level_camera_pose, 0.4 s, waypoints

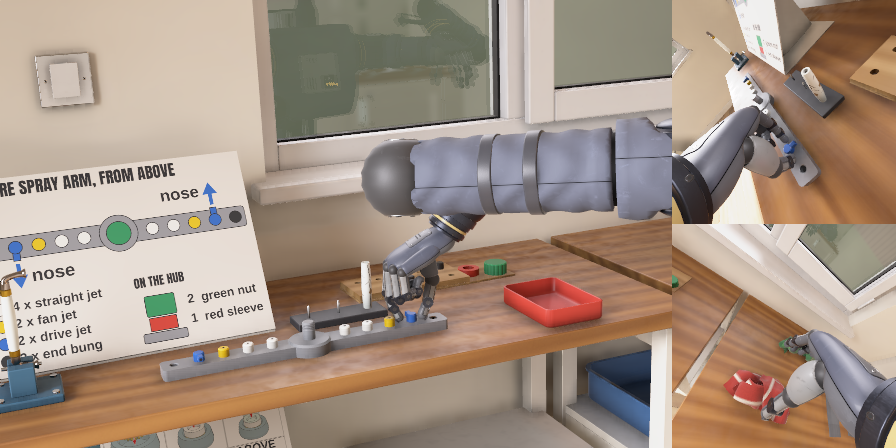R 660 263 1505, 0 100 0, -18 0 98, 96, tips 15 -12 123, 21 106 124, 4 106 125, -13 107 122, -28 104 102. L 86 483 1351, 0 100 0, 99 0 13, 10, tips 15 -29 124, 15 -64 126, 7 -44 72, -9 -40 64, -21 -39 58. Base. Camera 1314, -1 24 97, 100 6 0
R665566626500600500482500598096t500500500i500500500m500500500r500500500l500500500 L521621588500600500599500513010t500500500i500500500m500500500r500500500l500500500 B500500500

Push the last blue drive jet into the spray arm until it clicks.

L521617588500600500599500513011m500500501r500499501l500500501
